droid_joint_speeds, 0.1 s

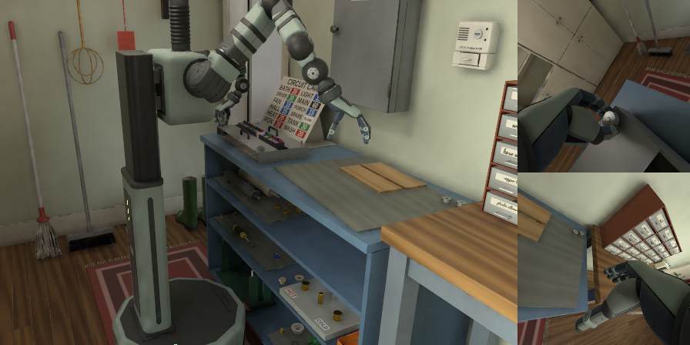R joints 141 5 -78 121 -50 3 -4, 342 -538 248, 0 0 -100, 77 -64 0, 81, tips 13 -10 103, 18 89 104, 3 90 105, -11 90 102. L joints 96 3 -66 71 -73 -50 -173, 386 457 70, 0 -2 -100, 98 -19 0, 20, tips 13 -20 104, 21 -53 105, 5 -53 106, -8 -36 47. Torso joints 753. Base. Camera -420 -1484 566, 43 84 -33, 89 -46 1

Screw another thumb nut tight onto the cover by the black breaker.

[0.00, -0.02, 0.00, 0.02, 0.00, 0.00, 0.00, 0.00, 0.000, 0.000, 0.000, 0.000, 0.000, 0.000, 0.000, 0.000, 0.000, 0.000, 0.000, 0.000, 0.23, 0.57, 0.66, -0.43, -0.03, -0.57, 0.88, 0.74, 0.000, 0.000, 0.000, 0.000, 0.000, 0.000, -0.003, -0.011, 0.001, 0.000, 0.000, 0.000, 0.000, 0.000, 0.000, 0.00]
